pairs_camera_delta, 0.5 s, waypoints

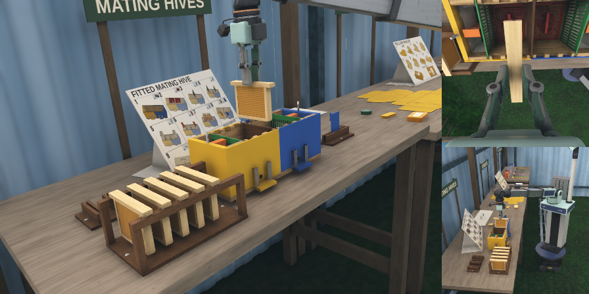R 76 -172 910, 10 95 31, 74 -27 61, 19. Camera 408, -10 -95 -31

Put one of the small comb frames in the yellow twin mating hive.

position x=+86 y=-26 z=+110 rotation rx=+0.2 ry=+0.0 rz=-0.1 grip=-19
